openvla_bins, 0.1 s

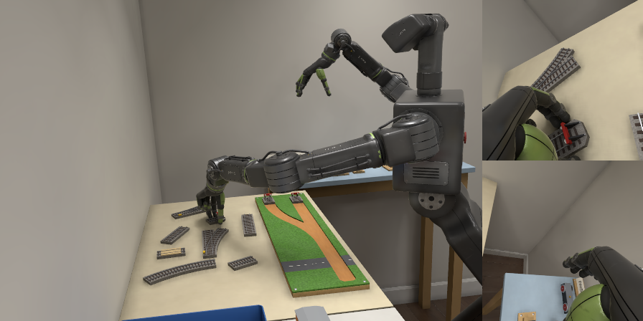R 278 -258 1777, 7 97 25, -91 -4 41, 96, tips 15 -12 123, 21 106 124, 4 106 125, -13 107 122, -28 104 102. L -82 188 1530, 7 97 25, 45 19 -87, 45, tips 15 -16 125, 24 -77 126, 6 -77 125, -10 -40 66, -22 -40 59. Base. Camera 572, -7 -97 -25

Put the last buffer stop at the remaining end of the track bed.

128 128 128 128 128 128 255 128 128 128 128 128 128 128 128 128 128 128 128 128 128 128 128 128 128 128 128 128 93 128 128 128 128 128 128 128 128 128 128 128 128 128 128 128 128 128 128
